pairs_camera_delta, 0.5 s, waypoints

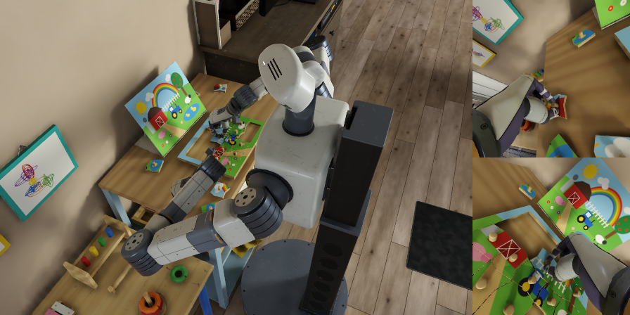R -71 -94 1542, 1 66 75, -99 -11 11, 1, tips 15 34 124, 16 57 126, 6 45 63, -10 43 56, -22 42 51. L -178 150 1338, 1 67 74, 100 6 -7, 2, tips 15 -34 124, 16 -59 126, 6 -43 74, -10 -40 66, -21 -39 60. Base. Camera 1108, -5 -67 -74

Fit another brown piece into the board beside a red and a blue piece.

R: position x=+1 y=-14 z=-11 rotation rx=+0.0 ry=+0.4 rz=+0.3 grip=+8 thumb thumb_x=+0 thumb_y=-4 thumb_z=+0 index index_x=-1 index_y=+7 index_z=+0 middle middle_x=+0 middle_y=+0 middle_z=+2 ring ring_x=+0 ring_y=-1 ring_z=+2 little little_x=+0 little_y=-1 little_z=+2 | L: position x=+0 y=-16 z=-12 rotation rx=+0.2 ry=+2.7 rz=+2.9 grip=-2 thumb thumb_x=+2 thumb_y=-11 thumb_z=-4 index index_x=+2 index_y=+11 index_z=-5 middle middle_x=+0 middle_y=+0 middle_z=-4 ring ring_x=+0 ring_y=+0 ring_z=-3 little little_x=+0 little_y=+0 little_z=-3 | base forward=+0 left=+0 turn_left=+0.0
